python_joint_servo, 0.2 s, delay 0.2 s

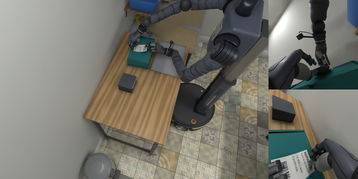R joints 64 11 -84 54 74 -38 -8, 654 21 100, 2 2 -100, 65 76 3, 11, tips 13 35 124, 21 60 125, 4 61 125, -12 61 122, -27 63 109. L joints 19 0 -70 64 90 85 -60, 541 1 115, 92 18 -35, -31 -22 -93, 16, tips 15 -40 124, 21 -68 128, 4 -74 126, -10 -43 56, -22 -42 51. Torso joints 830. Base. Camera 258 923 1217, 19 -42 -89, -92 -39 -1
right.servo_j([1.125, 0.188, -1.461, 0.939, 1.287, -0.663, -0.137])
right.gripper.move(0.011)
right.move_thumb(0.013, 0.035, 0.124)
right.move_index(0.021, 0.060, 0.125)
right.move_middle(0.004, 0.061, 0.125)
right.move_ring(-0.012, 0.061, 0.122)
right.move_little(-0.027, 0.063, 0.109)
left.servo_j([0.340, 0.007, -1.214, 1.109, 1.577, 1.480, -1.042])
left.gripper.move(0.016)
left.move_thumb(0.015, -0.040, 0.124)
left.move_index(0.021, -0.068, 0.128)
left.move_middle(0.004, -0.074, 0.126)
left.move_ring(-0.010, -0.043, 0.056)
left.move_little(-0.022, -0.042, 0.051)
torso.move(0.830)
base.move(0.000, 0.000, 0.000)

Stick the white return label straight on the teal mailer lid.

right.servo_j([1.118, 0.182, -1.460, 0.922, 1.294, -0.655, -0.154])
right.gripper.move(0.015)
right.move_thumb(0.014, 0.031, 0.125)
right.move_index(0.021, 0.061, 0.125)
right.move_little(-0.027, 0.064, 0.109)
left.servo_j([0.344, 0.002, -1.212, 1.097, 1.579, 1.477, -1.037])
left.gripper.move(0.017)
left.move_thumb(0.015, -0.039, 0.124)
left.move_index(0.021, -0.072, 0.128)
left.move_ring(-0.011, -0.044, 0.055)
left.move_little(-0.021, -0.041, 0.051)
